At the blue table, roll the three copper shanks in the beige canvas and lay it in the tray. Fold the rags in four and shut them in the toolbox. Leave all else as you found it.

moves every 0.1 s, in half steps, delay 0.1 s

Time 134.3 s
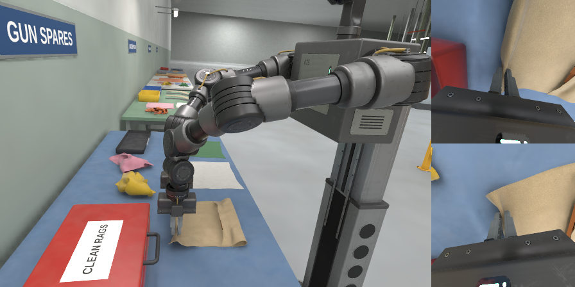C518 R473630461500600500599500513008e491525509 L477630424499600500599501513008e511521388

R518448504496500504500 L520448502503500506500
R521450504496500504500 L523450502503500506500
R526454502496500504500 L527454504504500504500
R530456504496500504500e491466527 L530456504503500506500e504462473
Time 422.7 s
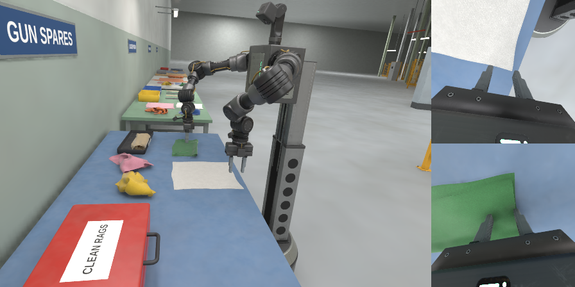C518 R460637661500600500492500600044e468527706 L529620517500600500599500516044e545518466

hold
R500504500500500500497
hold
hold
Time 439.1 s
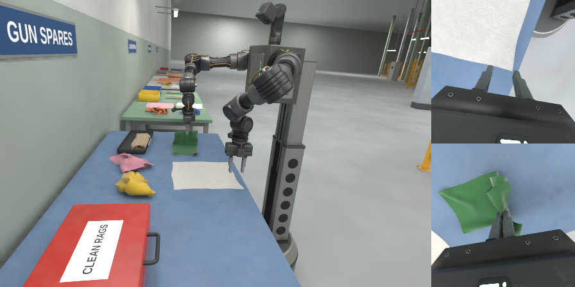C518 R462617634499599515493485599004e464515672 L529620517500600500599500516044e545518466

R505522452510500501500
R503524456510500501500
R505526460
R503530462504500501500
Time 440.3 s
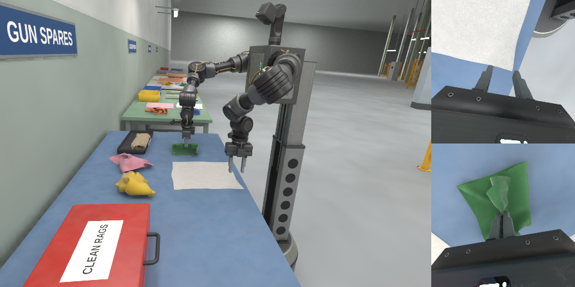C518 R464629617498597525493475596004e472526647 L529620517500600500599500516044e545518466

R500508497
R500514494
R500518492501498499500
R498516493
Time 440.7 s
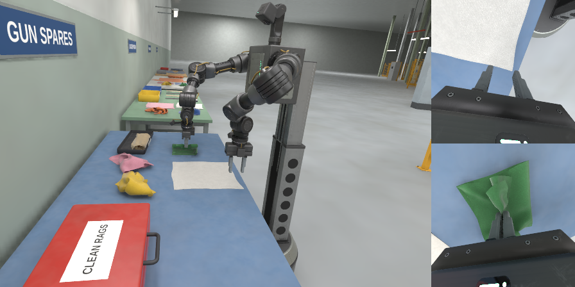C518 R464631616498597525493475596004e473528646 L529620517500600500599500516044e545518466

R498512496
hold
hold
hold
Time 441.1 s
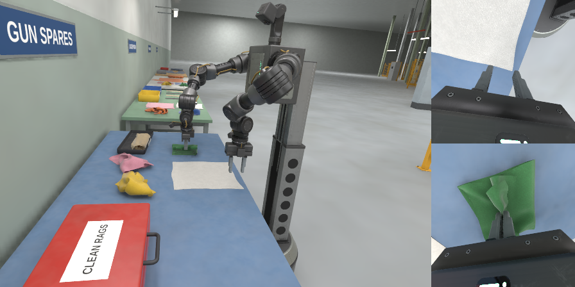C518 R463633616498597526492474596004e474529645 L529620517500600500599500516044e545518466

R500498500500500500512
hold
hold
hold
hold
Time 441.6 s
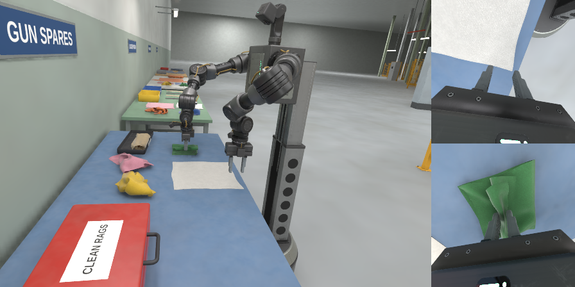C518 R463633615498597526492474596016e474529645 L529620517500600500599500516044e545518466

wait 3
R503502494
R503502486499500501500
R504504476
R502502472497502500500
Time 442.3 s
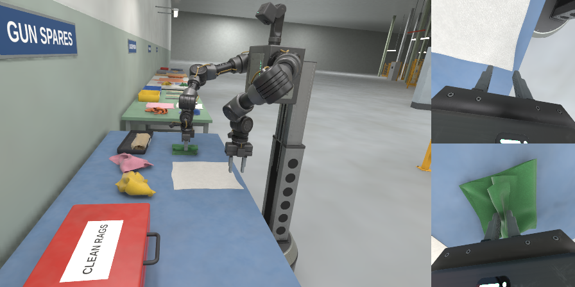C518 R464633613498597525493475596016e475530643 L529620517500600500599500516044e545518466

R504504467496502499500
R502502466494500500500
R503504465494500500500
R505502463493500502500
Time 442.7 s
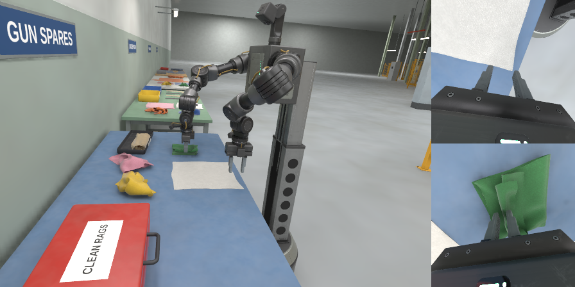C518 R464634607498597523493477597016e477531638 L529620517500600500599500516044e545518466

R503504462492500500500
R503502465492500500503
R502502472493500499500
R501498479493500499509
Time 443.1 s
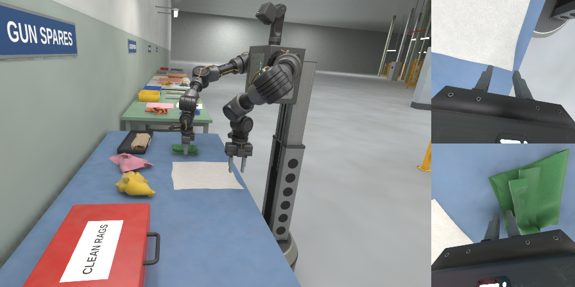C518 R465634600498598517493482598018e479531636 L529620517500600500599500516044e545518466

R501492484493500499500
R500484489492500500506
R500478492
R501470493494500500506
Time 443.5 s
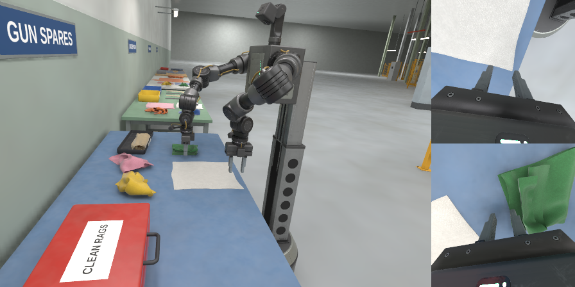C518 R465632597499599513493487599031e478530638 L529620517500600500599500516044e545518466

R501462493494500500500
R500458494493500499503
R500464497
R501472499496500499500
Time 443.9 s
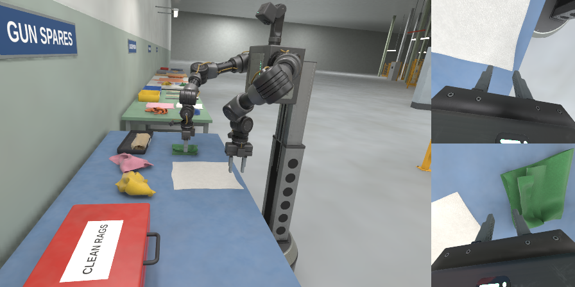C518 R465625596499600509493491599040e474525641 L529620517500600500599500516044e545518466

hold
R500494500
hold
hold
R502494513500508500500 L496494518499498499500
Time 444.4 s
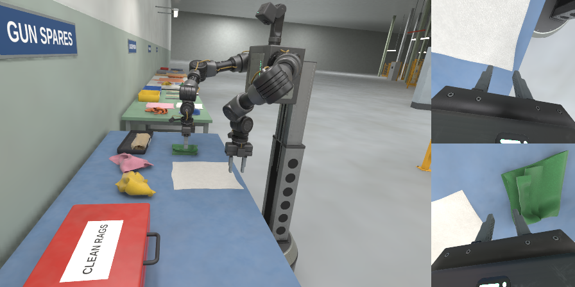C518 R465623596499600508493492599040e473523642 L529620517500600500599500516044e545518466

R505486530499516501500e482486533 L492486540499496499500
R507476548499528501500 L484478565500494500500
R510472562497534500503 L483474581500490500500
R516470568497538500500 L484474589500490500500
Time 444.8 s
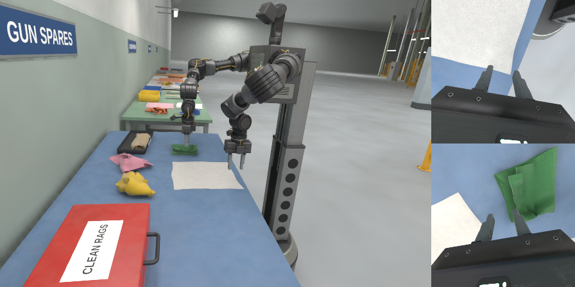C518 R466619602499600508506493600040e469521651 L527617525500600500598500519044e531519473

R518472567497538500500e475484576 L484476589500490500500
R521476567499538501500e479480571 L485480588500490500500
R523480566499538501500e483478567 L486482589500488500500
R526486569497538500500e486486570 L489488589499488499500
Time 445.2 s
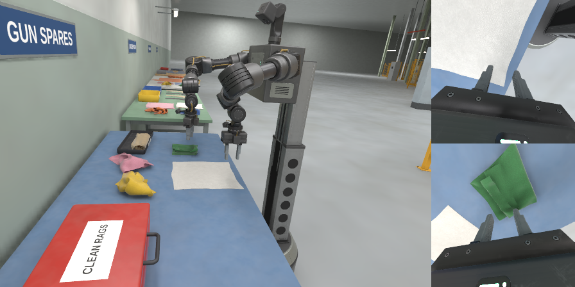C518 R470614615500600505531495595043e465517666 L524613542500600500597500526044e509520491

R526490569497538500500 L488492591499490499500
R528496572497538500500 L491498591500490500500e422500622
R531498569499538501500e496496562 L494498591500490500500
R534500569499538501500e497488558 L499500591500488500500
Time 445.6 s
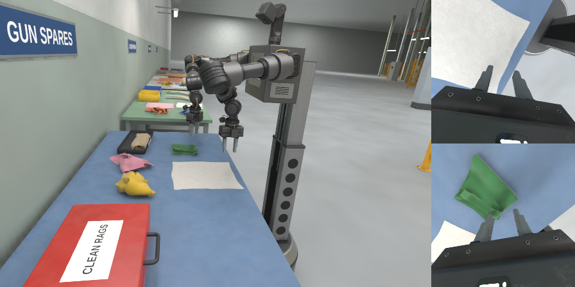C518 R475613628500600503554497584043e463516680 L522611560500600500595500533044e492520515

R537500568499538499500e498488559 L503500592500488500500e453498627
R540498571497538500500 L508502593500490500500e459486635
R543498571497538500500 L509502595500490500500e469486631
R545500574499538501500 L512504595500490500500e482496623
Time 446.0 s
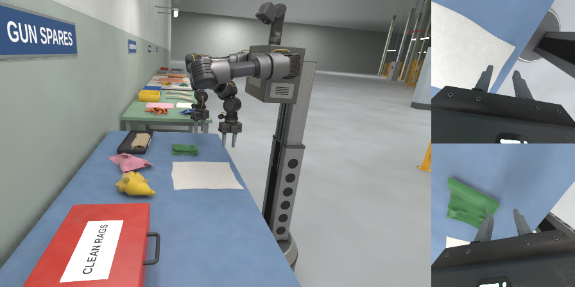C518 R484612644500600501576499565043e464515693 L523612580500600499592500540044e484518541

R545500571499536501500 L513504593501490499500
R539500557499530501500 L514504575501492499500
R531500540499520499500 L511504552501494501500
R516500521501512499500 L506502528
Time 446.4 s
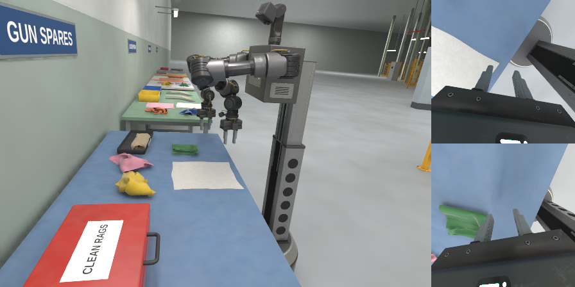C518 R491612655499600500587501549043e466517703 L525613595501600499589500545044e484519559

hold
R500500500500500500500
hold
hold
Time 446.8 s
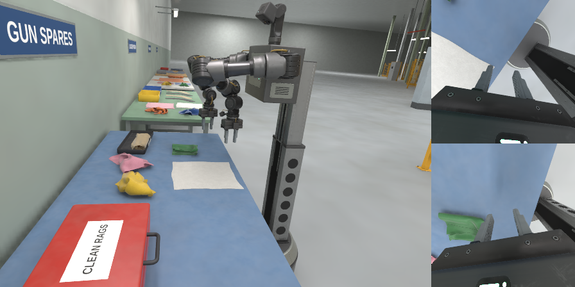C518 R492612656500600500589500546043e466517705 L526613597500600500589500546044e484520560

hold
B500500501
B500500506
B501500513
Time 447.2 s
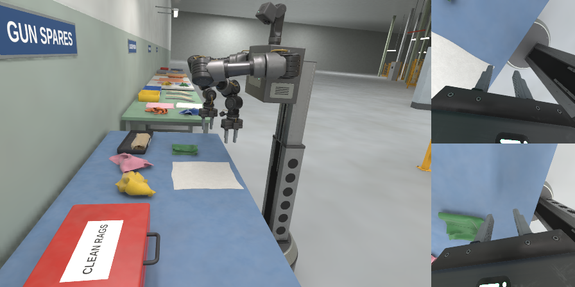C518 R492612656500600500589500546043e466517704 L526613597500600500589500546044e484520560

B501500521
R500500497 B502500527
B502500534
B502500540
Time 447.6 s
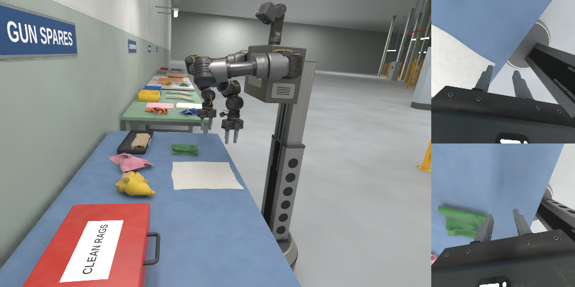C518 R489612650500600500586500551043e459518695 L527613593500600500586500551044e488520553

B502500547
L501500499 B503500552
R500498497 B504500557
B504500563
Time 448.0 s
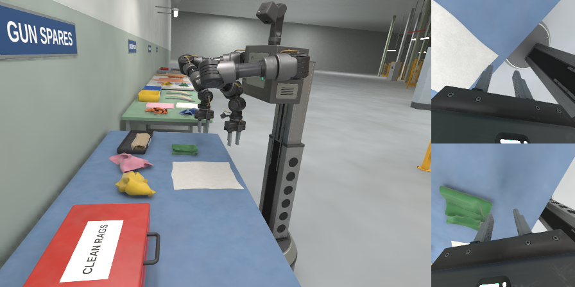C518 R485612635500600500577500564043e449517676 L531613584500600500577500564044e498520539

B504500569
L501500499 B504500572
B504500576
B505500579
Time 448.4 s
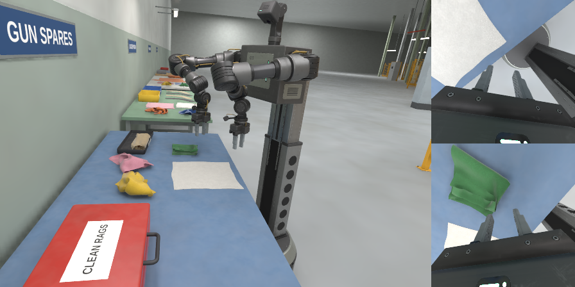C518 R483612613500600500562500578043e439517647 L538613573500600500562500578044e515520523

B505500584
B505500586
R501500499 B505500588
L503498500500498500500 B506500589
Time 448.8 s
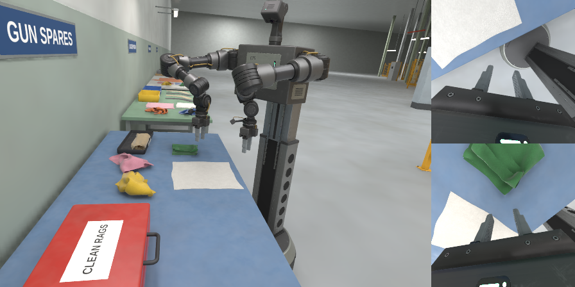C518 R486612589500600500541500591043e436517611 L549613563500600500542500591044e539520509

B506500591
B506500592
B505500591
B505500590
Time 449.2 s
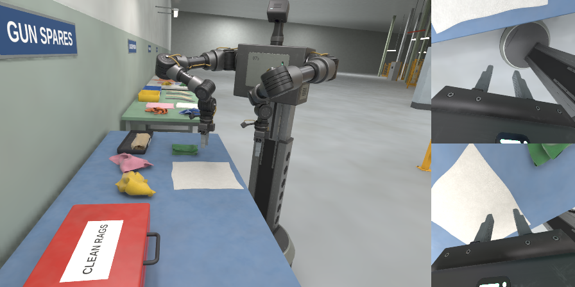C518 R494612567500600500520500598043e441517572 L561613556500600500519500598044e567520500

B505500589
B506500587
L500500500 B506500584
B505500582
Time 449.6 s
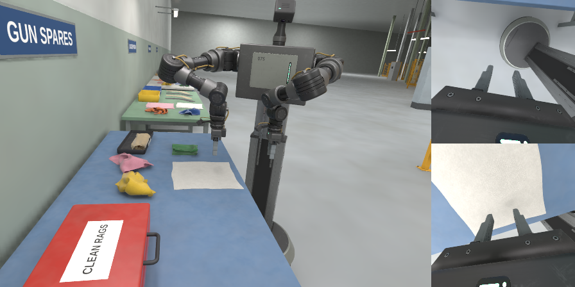C518 R511612543500600500492500600043e456517538 L578613552500600500492500600044e596520499

B505500578
B505500574
B504500570
B504500565
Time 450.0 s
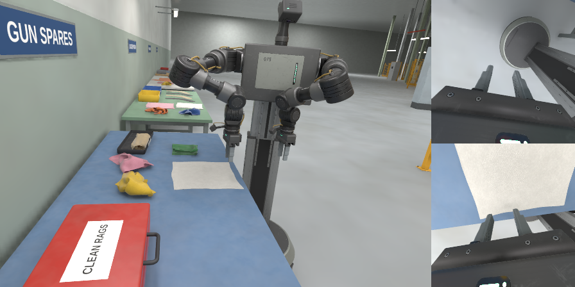C518 R525612530500600500473500596043e475517512 L590613551500600500473500596044e620520504

R499500501 B504499559
B504499553
B503499548
B503499541
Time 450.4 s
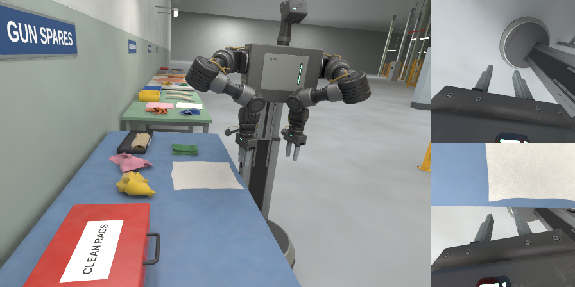C518 R541612521500600500456500590043e492517496 L601613553500600500456500590044e637520510

B502499535
L497500500500502500500 B502499528
R497500500 B501499521
B501499514
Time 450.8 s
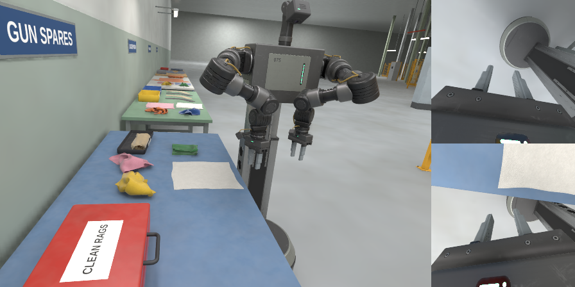C518 R550612517500600500449500586043e503517488 L607613555500600500449500586044e645520515

hold
R499500501 B504499501
B511499499
B522499501
